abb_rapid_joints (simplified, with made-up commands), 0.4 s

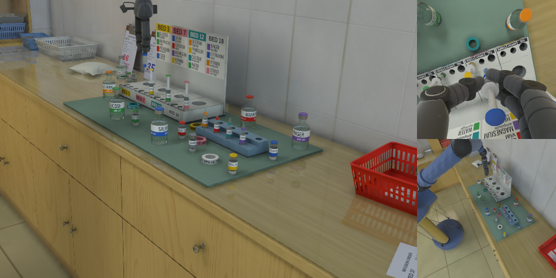R joints -18 124 5 110 -62 23 98, 620 -625 231, 3 0 -100, 90 43 3, 3, tips 0 -14 175, 15 8 177, -15 14 178. Torso joints 661. Base. Camera -1156 -1157 544, 93 14 -34, 17 -99 4
MoveAbsJ [-18.3,123.6,5.3,110.1,-62.0,22.7,98.4], v10, fine, tool0;
g_MoveTo 2.6;
Set_thumb [0.0,-14.0,175.3];
Set_index [15.2,7.8,177.2];
Set_middle [-15.2,14.4,177.7];
Set_torso [661.0];
Set_base [0.0,0.0,0.0];

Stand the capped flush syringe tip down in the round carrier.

MoveAbsJ [-30.3,124.5,11.4,110.4,-55.6,17.5,104.3], v300, fine, tool0;
g_MoveTo 0.0;
Set_thumb [0.0,-6.2,171.9];
Set_index [15.2,3.5,175.5];
Set_middle [-15.2,7.5,174.8];
Set_base [0.1,0.1,0.0];
